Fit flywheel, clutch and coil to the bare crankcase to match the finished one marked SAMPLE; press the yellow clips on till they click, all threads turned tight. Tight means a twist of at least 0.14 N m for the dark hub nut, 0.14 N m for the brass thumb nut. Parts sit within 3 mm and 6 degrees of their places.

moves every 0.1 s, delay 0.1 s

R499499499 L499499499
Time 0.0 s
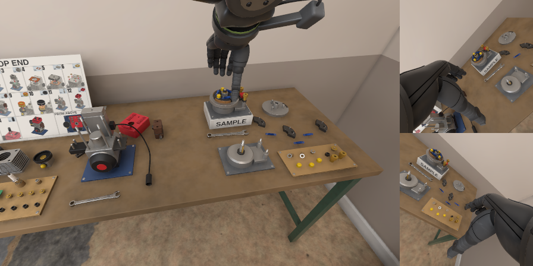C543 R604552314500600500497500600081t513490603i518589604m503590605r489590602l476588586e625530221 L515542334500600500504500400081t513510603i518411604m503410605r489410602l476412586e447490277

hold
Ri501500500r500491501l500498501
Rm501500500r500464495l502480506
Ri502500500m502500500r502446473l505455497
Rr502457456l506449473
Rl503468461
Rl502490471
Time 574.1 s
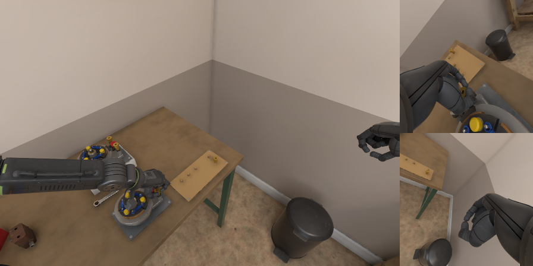C543 R604586325500600500465500594000t515532590i516547592m505537562r492534555l482533550e629559233 L465642330500600500420500440000t519469589i515451591m505462552r492463547l481464543e391559285

hold
hold
L498500499500500500500t497489494i504520486
Lt498494499
Lt499496501i504520485
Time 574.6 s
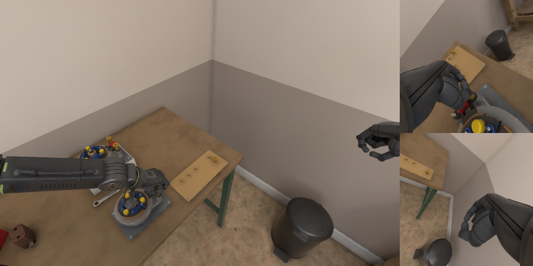C543 R604586325500600500465500594000t515532590i516547592m505537562r492534555l482533550e629558233 L466641330500600501419500441000t518455581i516455592m505462552r492463547l481464543e391559285

Lt499495500i504520483
hold
Lt498501502i503515487m500500502r500501501l500501501
Lt497513507i500502495m500500505r500502503l500501503
Lt496522509i498489498m500502507r500503506l501503505
Lt496527509i498486499m500501506r500501506l501501504
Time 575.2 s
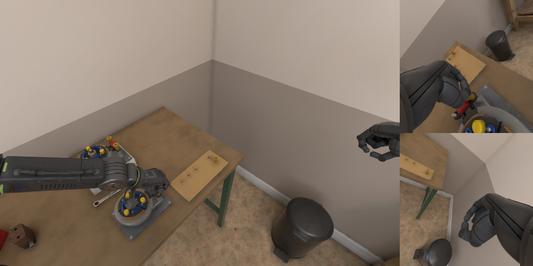C543 R604586325500600500465500594000t515532590i516547592m505537562r492534555l482533550e629559233 L466641330500600500419500441000t518454581i516455593m505463554r492465548l481465544e391559285

Lt497528509m500500503
Lt498524506m500499503r500500503l500500501
Lt499521506l500500501
Lt499519505l500500501
Lt500517504l500500501
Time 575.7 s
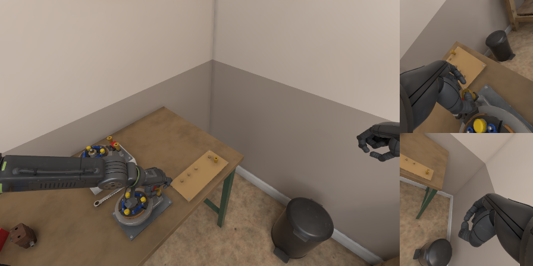C543 R604586325500600500465500594000t515532590i516547592m505537562r492534555l482533550e629559233 L466640331500600501419500441013t514478589i514441592m505463562r492466555l482467548e392558285

Ll500500501
L493503498t501516502
L492498499l500500501
L492494499499494500500
L497488500500487500500t500496500
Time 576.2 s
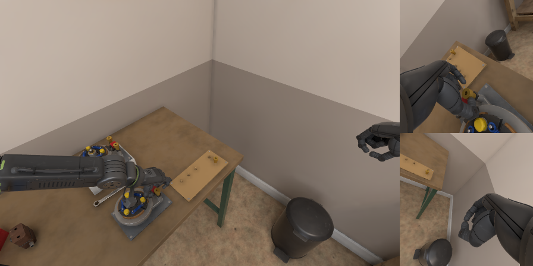C543 R604586325500600500465500594000t515532590i516547592m505537562r492534555l482533550e629559233 L465640330499600500419500441025t514490592i514441592m505463562r492466555l482467549e391557285

L499487499500481500500t500489500
L500488499501478500500t500489499
L499489499501476500500t500492499
L499490499501475500500t500496499
L499491499500475500500
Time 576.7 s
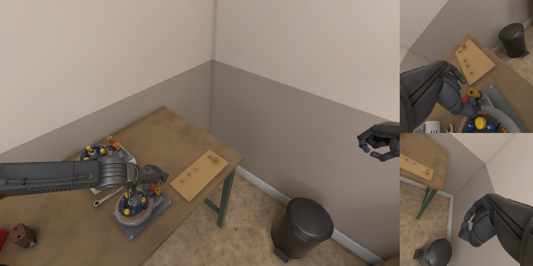C543 R604586325500600500465500594000t515532590i516547592m505537562r492534555l482533550e629559233 L465635330499600500439500421017t514481591i514441592m505463562r492466555l482467550e389562280

L499491499500475500500
L500491499501476500500e505505505
L500491499501476500500
L500491499501476500500
L500491499500476500500
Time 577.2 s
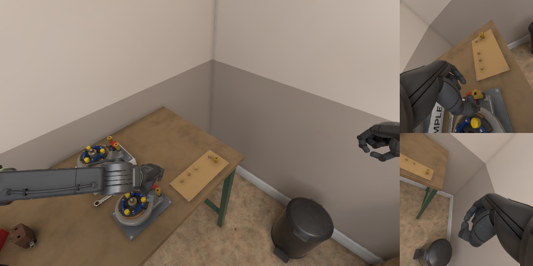C543 R604586325500600500465500594000t515532590i516547592m505537562r492534555l482533550e630559233 L465631330500600500471500404015t514480591i514441592m505463562r492466555l482467550e391565282

L499493499500482500500
hold
hold
hold
hold
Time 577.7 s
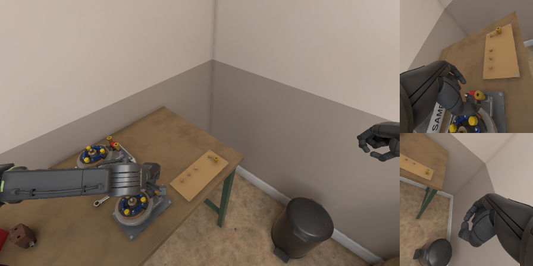C543 R604586325500600500465500594000t515532590i516547592m505537562r492534555l482533550e629559233 L465629330500600500490500400015t514480591i514441592m505463562r492466555l482467550e392566283

Li500500501
Lt500503504i500495507m499500507
Lt500513512i501484513m499493525
Lt500524513i504475511m499471539
Lt501525508i505479505m501452534
Lt499518501i504488500m501461518
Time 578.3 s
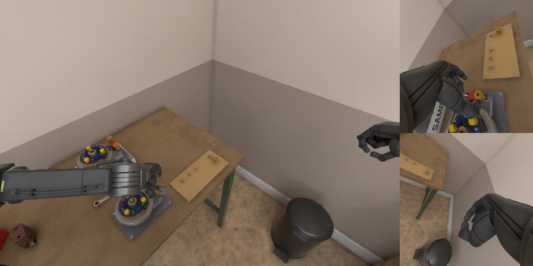C543 R604586325500600500465500594000t515532590i516547592m505537562r492534555l482533550e630559233 L465629330500600500490500400051t514498604i516419605m504448596r492466555l482467550e392566284

Lt498508499i503495499m501475503
Lt498503499m500488500
hold
hold
hold
hold
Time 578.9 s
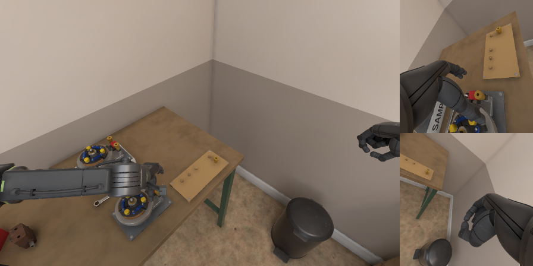C543 R604586325500600500465500594000t515532590i516547592m505537562r492534555l482533550e629559233 L465629330500600500490500400081t513510603i520411604m505411606r492466555l482467550e392566284

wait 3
Lt500496501i500503501m500501500
Lt500490501i500510501m500507499
Lt500485501i500515501m500512500
Lt500488500i500512500m500511500
Lt500489500i500511500m500512500
Lt500488500i500512500m500512500
Lt500492500i500512500m500512500
